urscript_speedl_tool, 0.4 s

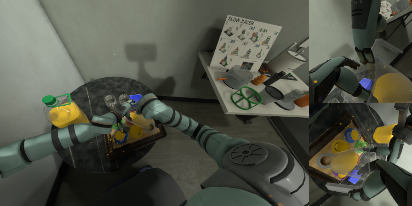R 44 486 271, 49 70 51, -84 54 8, 45, tips 13 11 105, 19 67 106, 4 70 106. L -34 526 272, 40 89 23, -19 32 -93, 81, tips 12 9 104, 17 -91 103, 3 -93 103. Base. Head -29 39. Camera 1171, 14 83 54, 99 -17 0

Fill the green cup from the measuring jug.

speedl(in_tool([-0.024, 0.058, -0.031, 0.21, -0.03, -0.14]), a=5) # right
rq_move(162) # right
set_thumb([0.000, 0.000, 0.000]) # right
set_index([0.000, 0.000, 0.000]) # right
set_middle([0.000, 0.000, 0.000]) # right
speedl(in_tool([-0.060, 0.007, -0.006, 0.07, 0.23, -0.06]), a=5) # left
rq_move(1) # left
set_thumb([0.003, 0.000, 0.000]) # left
set_index([0.000, 0.000, 0.000]) # left
set_middle([0.000, 0.000, 0.000]) # left
set_base([0.000, 0.000, 0.000])
set_head([0.00, 0.00])
